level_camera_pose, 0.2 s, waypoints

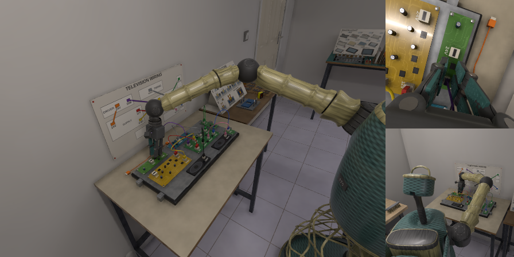R -232 641 767, -12 98 -17, -80 1 60, 18. Base. Camera 718, -4 55 83, 100 7 0
R442660442488598483420501560018 B500500500

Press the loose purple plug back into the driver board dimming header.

R440655440487598482420501560030
